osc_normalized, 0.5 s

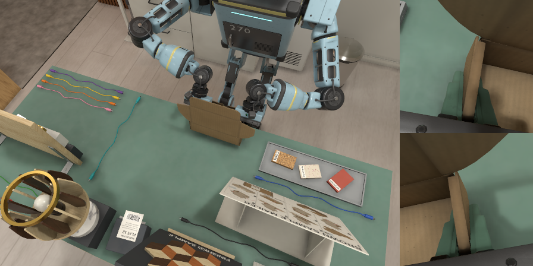R 529 -112 904, 61 0 -79, 1 -100 0, 9. L 528 108 902, 62 -1 -79, 0 -100 1, 9. Base. Camera 1051 191 1913, -41 -22 -88, -38 92 -6

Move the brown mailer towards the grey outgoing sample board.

[0.194, -0.022, -0.105, 0.000, 0.000, 0.000, 0.85, 0.195, -0.022, -0.097, 0.000, 0.000, 0.000, 0.86, 0.000, 0.002, 0.000]
